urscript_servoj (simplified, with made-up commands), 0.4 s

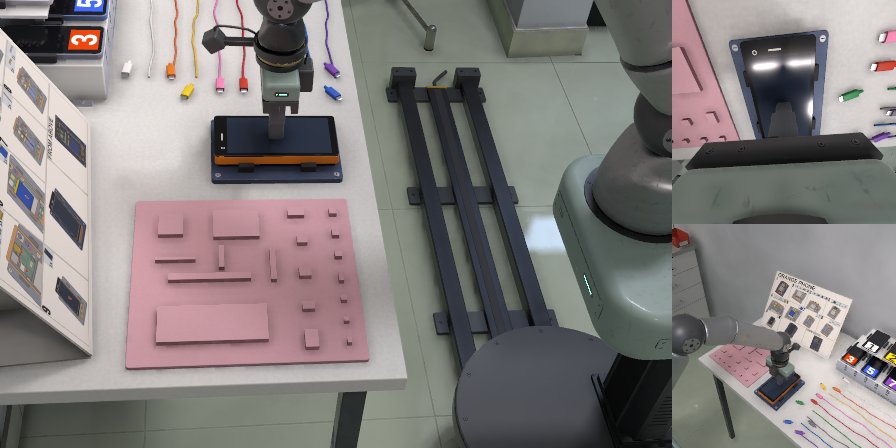R joints 17 31 5 99 -4 49 -9, 555 -115 40, 0 0 -100, -1 -100 0, 0. Torso joints 416. Camera 645 898 918, -13 -68 -72, -99 10 8
servoj([0.2894, 0.5444, 0.0928, 1.7325, -0.0642, 0.8638, -0.1609])
rq_move(255)
set_torso([0.416])

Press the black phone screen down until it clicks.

servoj([0.2888, 0.5517, 0.0919, 1.7363, -0.0643, 0.8565, -0.1610])
set_torso([0.414])
